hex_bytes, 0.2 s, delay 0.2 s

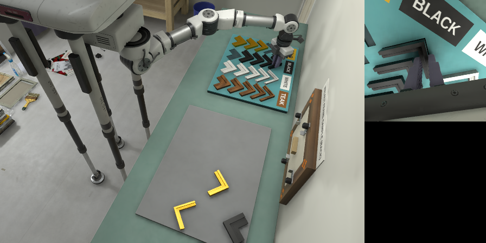R 475 862 1049, 0 100 0, 40 0 -91, 13. Base. Camera 896, 0 79 62, 100 0 0

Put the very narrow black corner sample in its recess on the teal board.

801806814800800800EFF800800800
